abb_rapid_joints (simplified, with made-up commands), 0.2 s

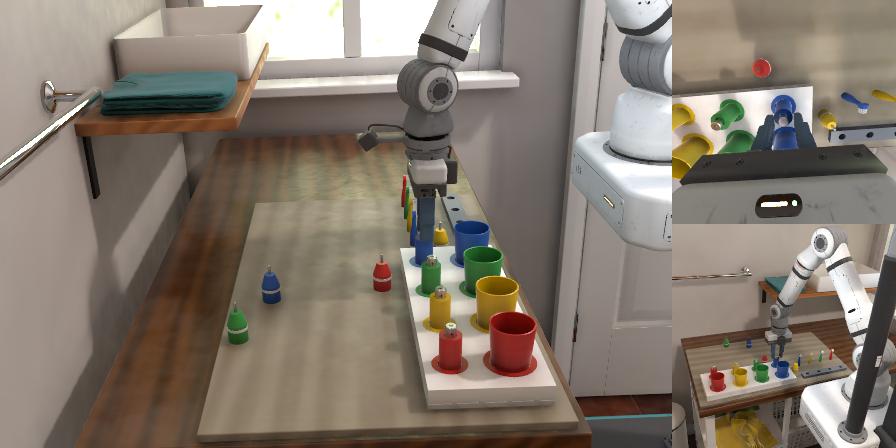R joints -22 32 122 0 26 22, 472 162 97, 1 0 -100, -1 -100 0, 28. Torso joints 564. Base. Camera 606 1225 570, 0 -92 -40, -100 1 -4
MoveAbsJ [-21.5,31.7,121.8,-0.2,26.1,22.0], v10, fine, tool0;
g_MoveTo 27.6;
Set_torso [564.0];
Set_base [0.0,0.0,0.0];

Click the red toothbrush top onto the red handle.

MoveAbsJ [-21.5,30.0,121.5,-0.2,28.2,22.0], v80, fine, tool0;
